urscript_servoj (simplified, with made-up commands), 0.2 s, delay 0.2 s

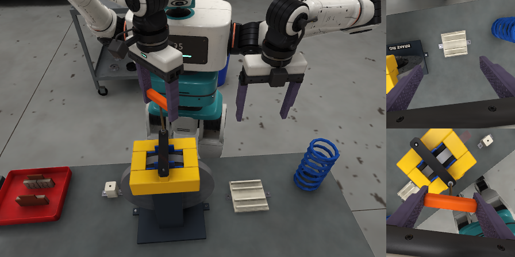R joints 142 3 -115 72 -35 91 96, 417 9 1211, 0 0 -100, -62 -79 0, 83. L joints 143 55 -113 109 124 -101 63, 367 264 1167, 0 0 -100, -20 98 0, 108. Torso joints 383. Base. Camera 883 148 1641, -68 -9 -73, -12 99 0
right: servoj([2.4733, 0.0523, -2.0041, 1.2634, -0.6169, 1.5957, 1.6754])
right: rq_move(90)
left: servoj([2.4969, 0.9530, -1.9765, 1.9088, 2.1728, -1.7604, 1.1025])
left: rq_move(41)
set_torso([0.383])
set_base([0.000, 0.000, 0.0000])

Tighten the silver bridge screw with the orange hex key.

right: servoj([2.3801, 0.0840, -1.8626, 1.2589, -0.7486, 1.6606, 0.9043])
right: rq_move(110)
left: servoj([2.4959, 0.9533, -1.9771, 1.9095, 2.1720, -1.7593, 1.1027])
set_base([0.000, 0.000, 0.0001])
